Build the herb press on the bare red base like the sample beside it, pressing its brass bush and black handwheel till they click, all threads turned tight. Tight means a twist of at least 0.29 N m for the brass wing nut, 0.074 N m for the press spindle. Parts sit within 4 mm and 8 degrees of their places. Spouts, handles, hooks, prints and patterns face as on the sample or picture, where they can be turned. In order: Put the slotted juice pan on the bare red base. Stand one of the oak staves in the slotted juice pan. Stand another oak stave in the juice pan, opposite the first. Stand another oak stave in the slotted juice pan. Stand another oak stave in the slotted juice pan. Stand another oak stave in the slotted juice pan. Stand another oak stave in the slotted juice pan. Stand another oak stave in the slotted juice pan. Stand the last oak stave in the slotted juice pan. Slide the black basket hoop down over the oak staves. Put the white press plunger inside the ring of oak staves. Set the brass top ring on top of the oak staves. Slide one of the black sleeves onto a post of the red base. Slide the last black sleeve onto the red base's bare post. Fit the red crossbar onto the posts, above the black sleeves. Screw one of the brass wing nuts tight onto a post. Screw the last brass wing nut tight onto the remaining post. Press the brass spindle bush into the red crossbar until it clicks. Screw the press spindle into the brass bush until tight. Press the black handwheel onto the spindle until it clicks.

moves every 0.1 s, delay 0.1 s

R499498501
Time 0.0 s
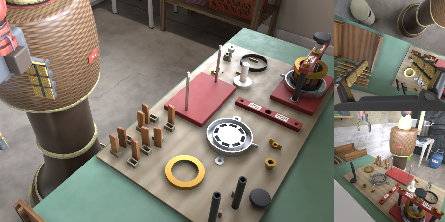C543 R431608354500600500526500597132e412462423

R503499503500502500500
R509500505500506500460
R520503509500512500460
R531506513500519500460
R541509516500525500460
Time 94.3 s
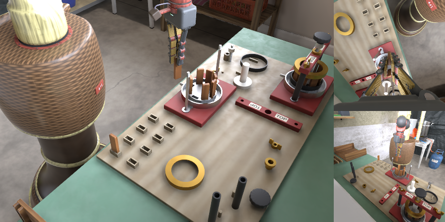C543 R509639456500600499441501581009e441491469

R526499528502482499500
R518514520502487499500
R511528511501492499500
R504538504
R500540501
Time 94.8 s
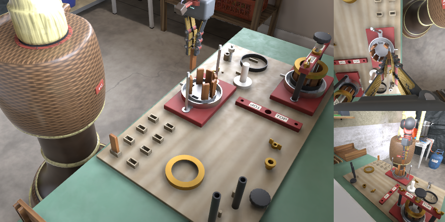C543 R521642469499600500421500561009e451496474

R498534499500500499500
R498524499
R498513499
R499505499
hold
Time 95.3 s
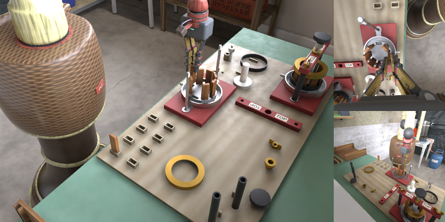C543 R522658470500600500420500560009e460504473

hold
hold
hold
hold
R498498499
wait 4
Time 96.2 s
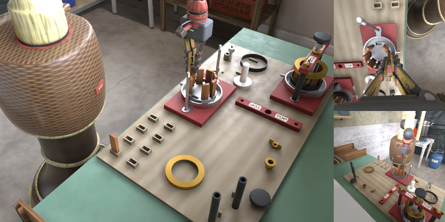C543 R521659469500600500420500560009e460504473

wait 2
R498499499
R498501498
R498503499
R499504499
R499504500
R499503499
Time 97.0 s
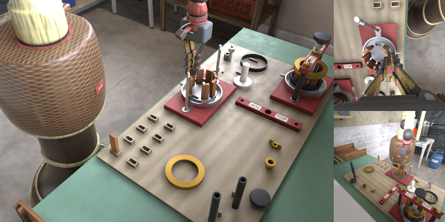C543 R521661469500600500420500560009e461505473

R499503499
R499503499
R499503499
R499503500
R499504500
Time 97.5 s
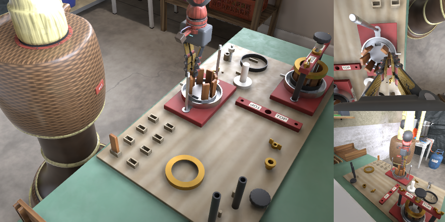C543 R521663469500600500420500560009e463507473

R499504499
R499502499
hold
hold
R499499499500500500510
R499498499500500500509
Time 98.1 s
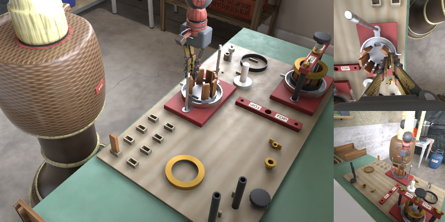C543 R521665469500600500420500560009e464508473

hold
hold
hold
hold
hold
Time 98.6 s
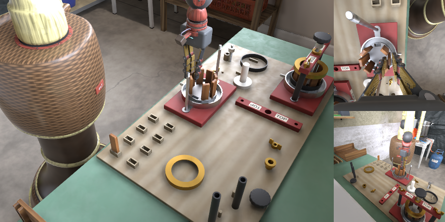C543 R521665469500600500420500560018e464508473

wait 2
R498494500
R498487500
R498476499
R497467496500502500500
R491463489500506500500
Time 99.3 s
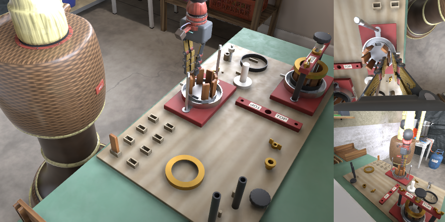C543 R521658469500600500420500561018e461505473

R483467481500511500504
R475475472500518500500
R468484464500523500500
R464493460500526501500
R463498459500527501500
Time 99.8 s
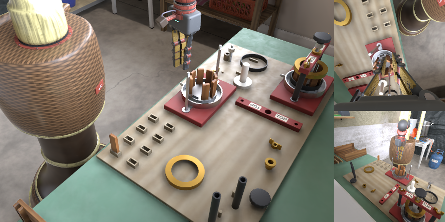C543 R509645456501600500441500581021e446495469

R463504459500527501500
R463508458499527500500
R462511458499527501500
R462511459499527501500
R462511459499527501500
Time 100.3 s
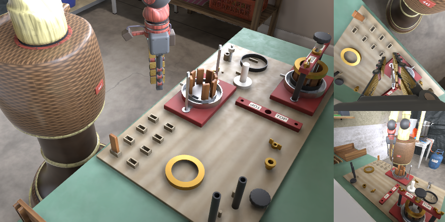C543 R490649434500600501487499599022e438493459

R462511459499527500500
R463511458499527500500
R463511458499527501500
R463512460499526501500
R465512462499525501500
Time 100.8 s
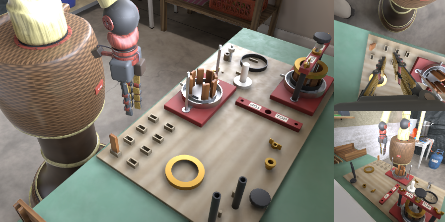C543 R471655413501600501535499594022e432495448

R471511469499521501500
R479510476499515501500
R488508487498509501500
R494505495
R498501500499501500500
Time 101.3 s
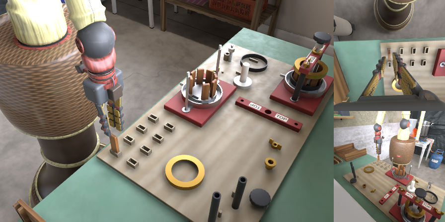C543 R460661400500600500560499580022e429499437

hold
hold
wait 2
R500499501
R500499502
hold
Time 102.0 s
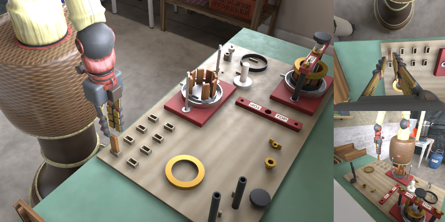C543 R460661400500600500560500580022e429499437

hold
hold
R499502501
R500507501
R500511501
R500513501
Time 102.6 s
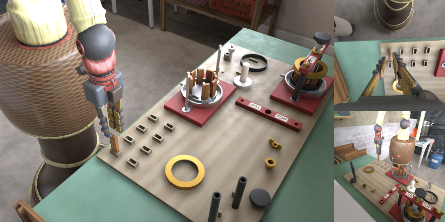C543 R460663400500600500560500580022e430500436

R499515501
R499516501500500500478
R498511501
R499504501
hold
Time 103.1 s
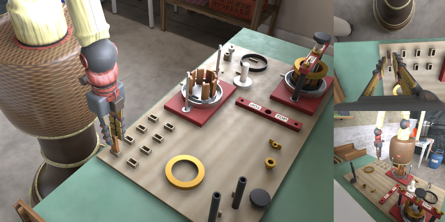C543 R460671400500600501560500580022e434505431

hold
hold
hold
hold
R500494501
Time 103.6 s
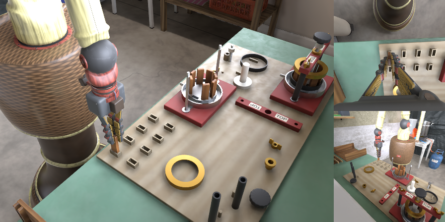C543 R460671400500600500560500580009e434506431

R500488502
R500478504499497500500
R500471508499493500500
R502469518500485500500
R506473527501477500500
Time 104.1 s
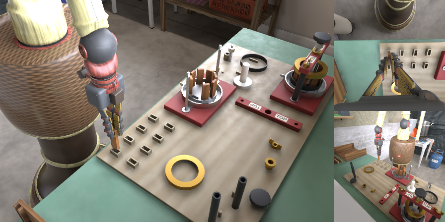C543 R460664401500600499557500582009e431500437

R509480535501469500500
R512485539501464500500
R513487539501461500500
R515488538501461500500
R517488535501461500500
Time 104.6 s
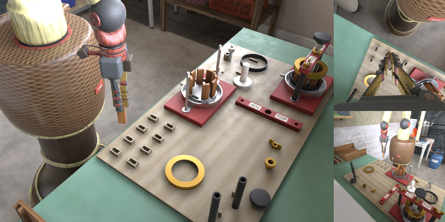C543 R465654419500600499504501600009e428492451

R518488533501460500500
R520488531501460500500
R522488529501461499500
R525488527501461499500
R526488525501461500500
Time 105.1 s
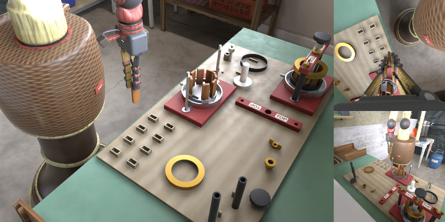C543 R476648436500600499438501578009e428489461

R528488522501461500500
R529488520502461500500
R532488518502460499500
R533489516501460499500
R534488513501461499500
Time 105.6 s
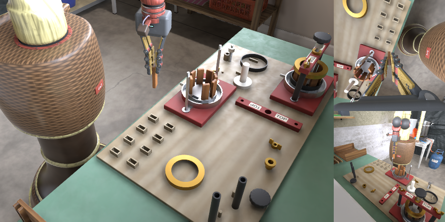C543 R491642447500600500402500518009e432489466

R536487511501462500500
R538488509501461500500
R539489507500461499500
R537492505500464499500
R534498503501468499500
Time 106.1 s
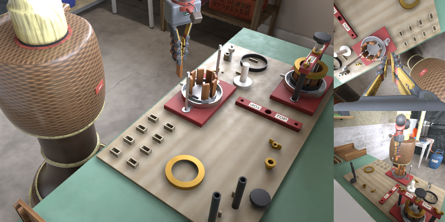C543 R511636453499600500414499450009e441491468

R527512502501475499500
R517526500500483499500
R507538500500492499500
R501542499
R498536499500500499500
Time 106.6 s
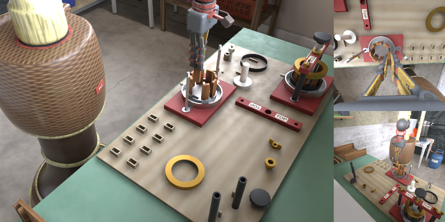C543 R524646454499600500440500420009e455499467

R497526499
R498514500
R498506500
hold
R498499499
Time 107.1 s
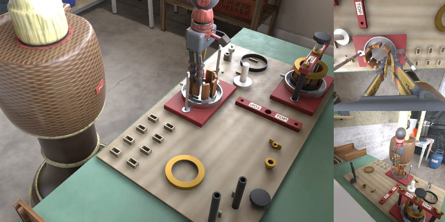C543 R524658455500600500440500420009e461505466

hold
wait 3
R499498499
R499498498
hold
hold
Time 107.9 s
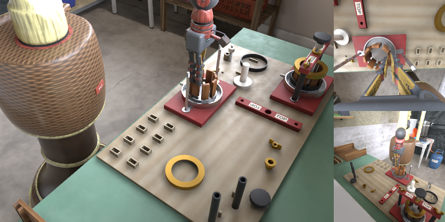C543 R524659454500600500440500420009e461505465

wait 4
R498499499
R498501499
R499503499
R499504500
R499504500
R499503500
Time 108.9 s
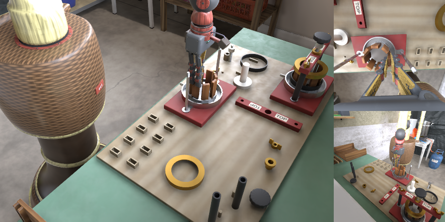C543 R523660454500600500440500420009e462506465

R499498500
hold
R499497499
hold
hold
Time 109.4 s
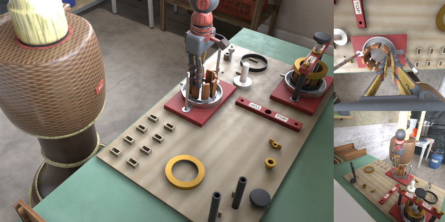C543 R523661454500600500440500420009e463507465

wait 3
R499498499
R499500499500501500500
R499502499
R499503499
R499503499
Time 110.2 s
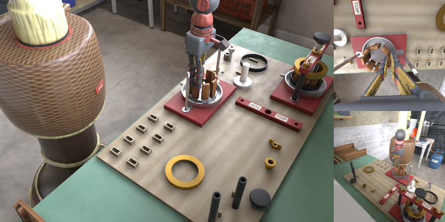C543 R524662454500600500439500421009e463507465

R499503499
R499504499
R499504500
R498503500
R498501500
